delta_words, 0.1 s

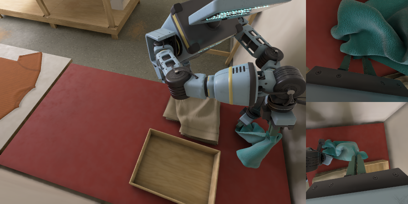R 421 530 206, 27 91 -33, -23 -27 -93, 4. L 488 816 361, 0 100 0, -78 0 -62, 33. Base. Camera 833, 0 85 53, 100 0 0

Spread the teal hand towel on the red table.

R right 0 tipaway 0 open 2 L down 3 B500500500
